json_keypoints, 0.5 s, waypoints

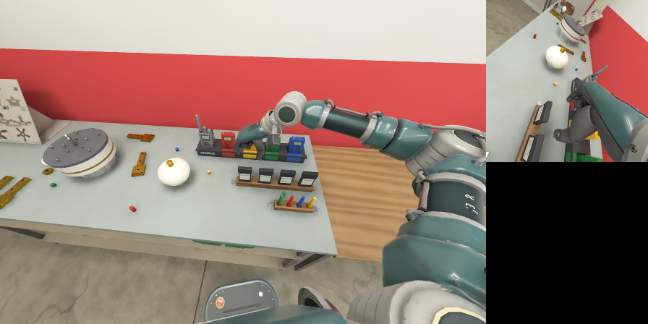R 512 -97 957, 1 0 -100, 47 88 0, 44, tips 15 7 125, 15 87 126, 6 44 74, -10 40 66, -21 39 60. Base. Head -9 50. Camera 129 -16 1385, 63 -10 -77, -16 -99 0
{"arm": {"points": [511.5, -96.9, 1077.1, 497.4, -125.5, 957.1, 527.1, -69.3, 957.0], "thumb": [15.0, 6.9, 124.6], "index": [15.2, 87.0, 125.6], "middle": [5.7, 43.9, 74.0], "ring": [-9.9, 40.1, 66.1], "little": [-21.5, 39.2, 59.7]}, "base": [0.0, 0.0, 0.000], "head": [-0.161, 0.874]}

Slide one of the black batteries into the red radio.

{"arm": {"points": [495.0, -80.4, 1051.2, 486.7, -111.7, 931.3, 503.5, -49.8, 931.2], "thumb": [15.1, 7.2, 124.4], "index": [15.2, 87.8, 125.6], "middle": [5.6, 43.9, 73.9], "ring": [-9.9, 40.2, 66.6], "little": [-21.4, 39.2, 60.1]}}
